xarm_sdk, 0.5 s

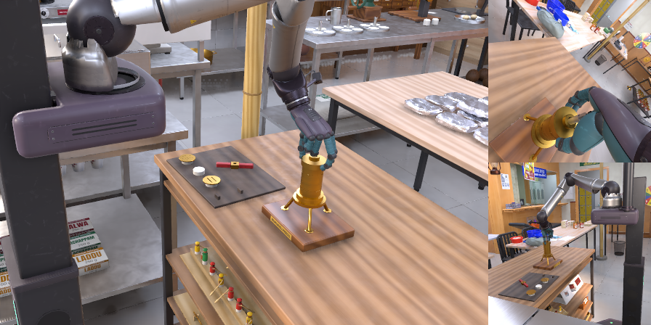R 556 -14 194, 1 1 -100, 25 -97 0, 56, tips 15 9 125, 24 80 126, 6 80 125, -10 43 56, -22 41 51. Base. Camera -172 -894 750, 46 77 -45, 87 -49 5
arm.set_servo_cartesian([555.5, -14.2, 194.2, -179.8, -0.4, 14.3])
arm.set_gripper_position(496)
arm.move_thumb(14.6, 8.9, 124.6)
arm.move_index(23.7, 79.8, 125.6)
arm.move_middle(5.9, 80.2, 125.1)
arm.move_ring(-10.1, 42.6, 56.0)
arm.move_little(-21.7, 41.3, 50.8)
base.move(0.0, 0.0, 0.0)

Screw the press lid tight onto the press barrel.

arm.set_servo_cartesian([553.9, -12.9, 192.4, -179.8, 0.2, -57.5])
arm.set_gripper_position(362)
arm.move_thumb(17.7, 28.7, 123.1)
arm.move_index(23.7, 71.5, 124.2)
arm.move_middle(5.6, 71.8, 123.0)
arm.move_ring(-10.3, 42.9, 55.9)
arm.move_little(-21.3, 41.3, 50.7)
base.move(-0.2, -0.1, 0.0)
